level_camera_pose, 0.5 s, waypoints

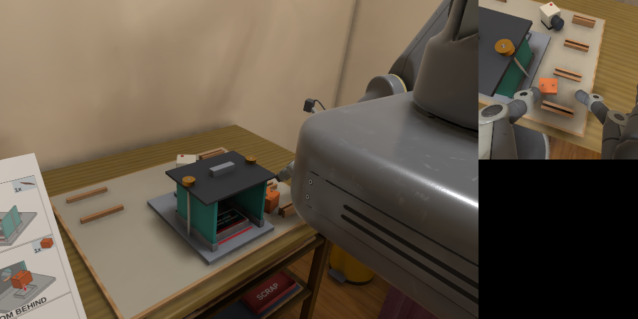R 155 374 709, -52 77 36, 56 -1 83, 59, tips 0 -42 176, 30 125 157, 0 40 178, -30 124 158. Base. Camera 504, 3 45 89, 100 -7 0
R539594427448577536556499583059t500500500i500500500m500500500r500500500 B500500500

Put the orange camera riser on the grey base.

R533603423448577536556499583058t500501500r500501499
